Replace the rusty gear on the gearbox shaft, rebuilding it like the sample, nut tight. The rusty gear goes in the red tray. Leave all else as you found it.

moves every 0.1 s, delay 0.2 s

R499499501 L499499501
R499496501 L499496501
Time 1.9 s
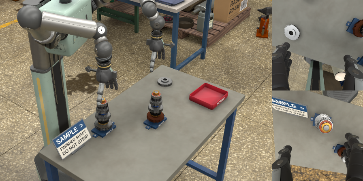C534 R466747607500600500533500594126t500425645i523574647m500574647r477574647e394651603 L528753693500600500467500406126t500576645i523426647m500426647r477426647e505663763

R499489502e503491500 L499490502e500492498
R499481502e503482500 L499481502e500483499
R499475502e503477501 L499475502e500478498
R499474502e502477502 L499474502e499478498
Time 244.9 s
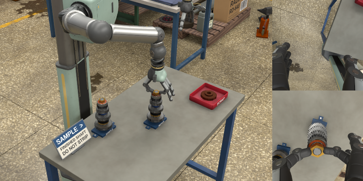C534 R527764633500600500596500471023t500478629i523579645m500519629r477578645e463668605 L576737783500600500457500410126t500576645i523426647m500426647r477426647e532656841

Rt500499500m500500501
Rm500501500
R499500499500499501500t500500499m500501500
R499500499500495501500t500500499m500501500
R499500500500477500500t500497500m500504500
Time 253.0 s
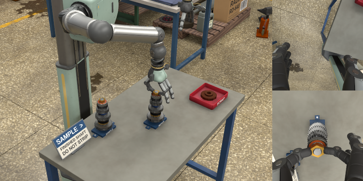C534 R526764633500600499583499444023t500479629i523578645m500519630r477578645e463668605 L576737783500600500457500410126t500576645i523426647m500426647r477426647e532656841

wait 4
R499499499501499500500t500510495m500485493
R500499499t500501500m500498500
R500500499501499500500t500499500m500500501
R500500499500498500500m500501500
R499500499t500500499
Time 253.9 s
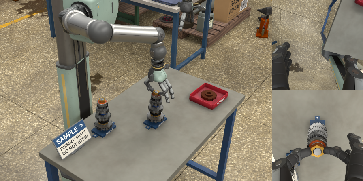C534 R527764633500600500584500445025t500477629i523578645m500519630r477578645e463668605 L576737783500600499457500410126t500576645i523426647m500426647r477426647e532656841

R499500499500496500500t500500499m500501499
R499500499500480500500t500496500m500505500
R498500500500462500500t500493500i500512493m500508500r500512494
R498499500500452500500t500493500i500518489r500514492e503492504
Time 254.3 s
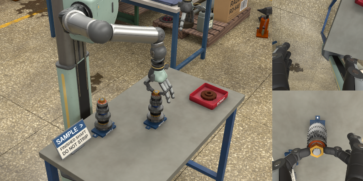C534 R527764633500600500590500457028t500475629i523578645m500521630r477578645e463668605 L576737783500600500457500410126t500576645i523426647m500426647r477426647e532656841

R499499500501449500500i500519488r500514492
R499499500500449500500t500499500i500514490r500513491
R498500501500449500500i500509493r500510493e504491505
R498499501500449500500r500509493
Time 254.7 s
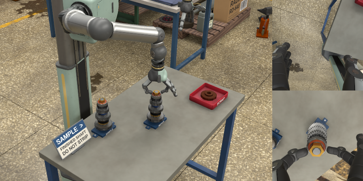C534 R527764633500600500598500520041t500469629i523595635m500528630r477591637e463665606 L576737783500600500457500410126t500576645i523426647m500426647r477426647e532656841

R498499500500449500500
R498500500501449500500i500502499e503491505
R498500500501449500500e502498502
R499499500500449499500r500501499
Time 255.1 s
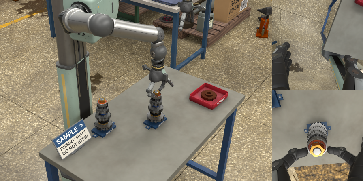C534 R527764633499600500549500587040t500470629i523602629m500528630r477602630e464660608 L576737783500600500457500410126t500576645i523426647m500426647r477426647e532656841

R498500500500449499500
R498499500500450500500i500501499e501503499
R498499500500450500500i500502498
R498500499500449500500
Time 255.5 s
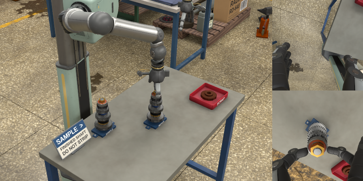C534 R526764633500600500484500599040t500470629i523601631m500528630r477602629e464660609 L576737783500600500457500410126t500576645i523426647m500426647r477426647e532656841

R499499499500448499500e501502500
R498499500501450500500
R498500500501449500500
R499499499500450499500e501502500
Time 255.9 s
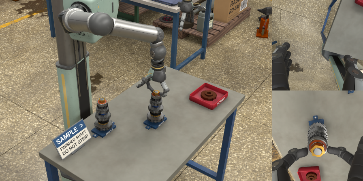C534 R526764633500600500420500560040t500470629i523601631m500528630r477603629e464661608 L576737783500600500457500410126t500576645i523426647m500426647r477426647e532656841

R499499500500450499500
R498499500500449500500e502503500
R499499499500453500500
R499500499500470500500
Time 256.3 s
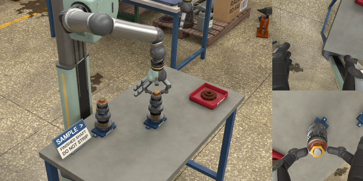C534 R526764633500600500401500489040t500470629i523601631m500528630r477603629e463661608 L576737783500600500457500410126t500576645i523426647m500426647r477426647e532656841

R499499500500489499500
hold
hold
Rt500502500i500502498m500499500
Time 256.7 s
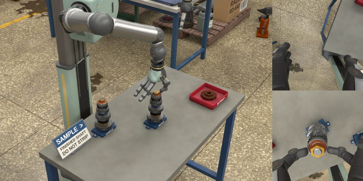C534 R526764633500600500411500454040t500470629i523601631m500528630r477603629e464660608 L576737783500600500457500410126t500576645i523426647m500426647r477426647e532656841

R499499500500501500500t500506500m500495500
Rt500509500m500492500
R499500500500501500500t500511500m500489500
Rt500501499i500502498m500497499r500499501
R498499500500504500500t500506496i500499500m500489494r500496504
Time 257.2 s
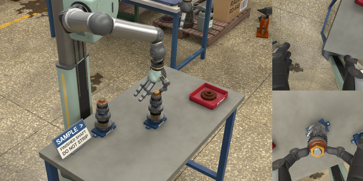C534 R526764633500600500411500455030t500475629i523600631m500523630r477603629e464660608 L576737783500600500457500410126t500576645i523426647m500426647r477426647e532656841

R498499500500521500500t500512492i500497502m500479486r500494505
R499499500500539500500t500517490i500495504m500473482r500494505
R499499500500547500500i500495504r500494505
R499499500500551500500t500519490i500496503m500471482r500494505
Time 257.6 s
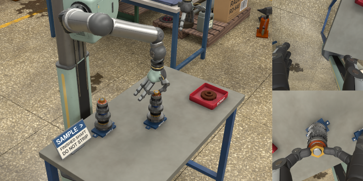C534 R526764633500600500403500475023t500478628i523595635m500519629r477598633e463662607 L576737783500600500457500410126t500576645i523426647m500426647r477426647e532656841

R499499500500550500500r500493505
R499499500500551500500t500519489i500498501
R499499500500551500500i500498501e502506500
R499499501500551500500t500518489m500472481r500496503e503499502
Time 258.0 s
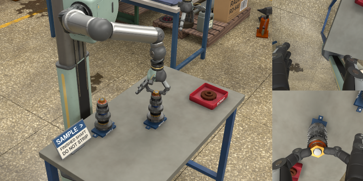C534 R526764633500600500408500540023t500479628i523591639m500519630r477593637e463666606 L576737783500600500457500410126t500576645i523426647m500426647r477426647e532656841

R499499501500551500500i500496502m500472482r500495503e504497503
R500499501500551500500
R500499500500550500500t500517490i500495503m500473483r500499500e503504501
R499499500500496500500i500495503m500474483r500499500
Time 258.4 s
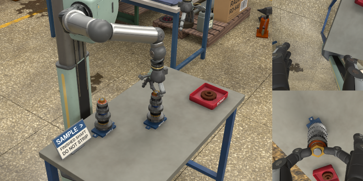C534 R526764633500600500470500595023t500479629i523587641m500519630r477586642e463667605 L576737783500600500457500410126t500576645i523426647m500426647r477426647e532656841

Rr500498501
Rr500496502
hold
hold
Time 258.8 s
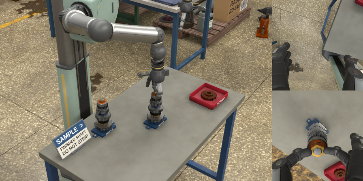C534 R526764633500600500475500597022t500479629i523582644m500519630r477584642e463666606 L576737783500600500457500410126t500576645i523426647m500426647r477426647e532656841

R498499500500503500500t500516490m500474483r500497501
R498499500500507500500
R499499500500509500500t500515491m500475484r500497501
R499499500499509500500
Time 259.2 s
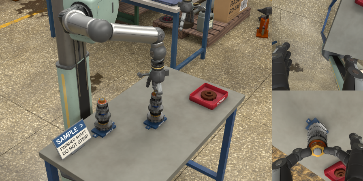C534 R526764633500600501480499598023t500479629i523582644m500519630r477579644e463667606 L576737783500600500457500410126t500576645i523426647m500426647r477426647e532656841

Rm500476485
R499500500500502500500
hold
hold
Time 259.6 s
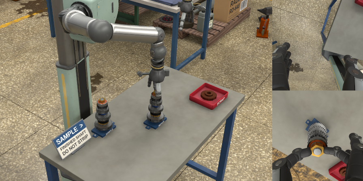C534 R526764633500600500487500599023t500478629i523582644m500519630r477578645e463667606 L576737783500600500457500410126t500576645i523426647m500426647r477426647e532656841

R498500500500505499500
R498500500500509499500
R499500500500511500500
R498500500500511500500e503498502
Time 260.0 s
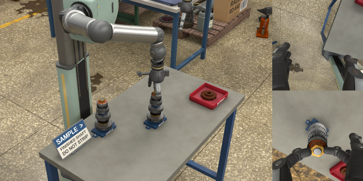C534 R526764633500600500491500600024t500478629i523582644m500520630r477578645e463667605 L576737783500600500457500410126t500576645i523426647m500426647r477426647e532656841

R498500500500507500500
R498500500t500517490m500474483
hold
hold
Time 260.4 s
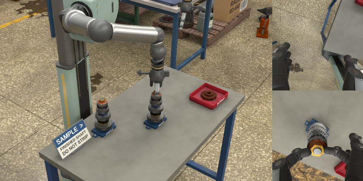C534 R527764633500600500501500600025t500478629i523582644m500520631r477578645e463667606 L576737783500600500457500410126t500576645i523426647m500426647r477426647e532656841

Rt500509496m500486493
Rt500500499m500499500
R498500500500501500500t500499500m500500501
Rt500499500m500501500
Rt500499500m500501500
R498499500500502500500t500499500m500501500
R499494500t500495500i500501499m500505500r500502499
R499488500t500491501i500511493m500509499r500512493
R498476500t500489500i500513492m500511500r500517491e497485503
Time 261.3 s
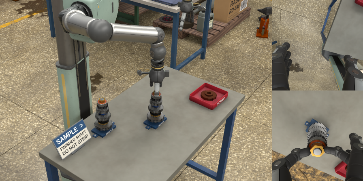C534 R526764633500600500503500600029t500475629i523582644m500522631r477578645e463666606 L576737783500600500457500410126t500576645i523426647m500426647r477426647e532656841

R495467500t500489505i500513491m500511505r500516490e493474505
R487461502t500489510i500512491m500511510r500513491e486471503
R476462504t500490513i500509493m500508512r500506495e478470502
R465468504t500489512m500511511r500504497e471477498
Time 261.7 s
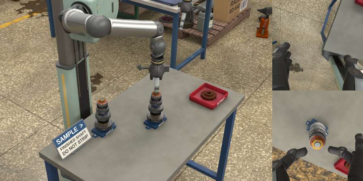C534 R525753633500600500503500600052t500465632i523594636m500534634r477595635e458657606 L576737783500600500457500410126t500576645i523426647m500426647r477426647e532656841

R459476505t500489507i500503497m500511507r500504497e466486494
R460483505t500492503r500504496e468487496
R465486504i500501499e472488498
R474490504r500504496
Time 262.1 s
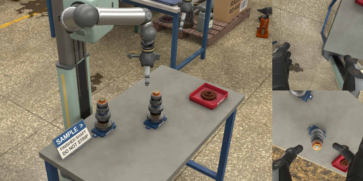C534 R512741635501600500503500600076t500453644i523602630m500546646r477598633e447650605 L576737783500600499457500410126t500576645i523426647m500426647r477426647e532656841

R484494503i500503498r500504496
R492497501i500503497r500504496
Ri500502498
hold
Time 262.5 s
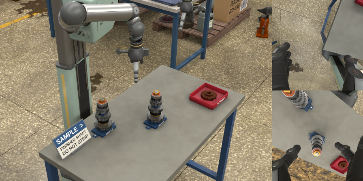C534 R501737637501600500503500600084t500448645i523601631m500550647r477598633e437647603 L576737783500600500457500410126t500576645i523426647m500426647r477426647e532656841

Rr500507494
hold
Rr500504496
hold
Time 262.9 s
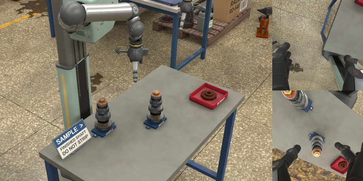C534 R501737637500600500503500600084t500448645i523603629m500550647r477600632e437647603 L576737783500600500457500410126t500576645i523426647m500426647r477426647e532656841

hold
Rr500504497
Rr500504496
hold
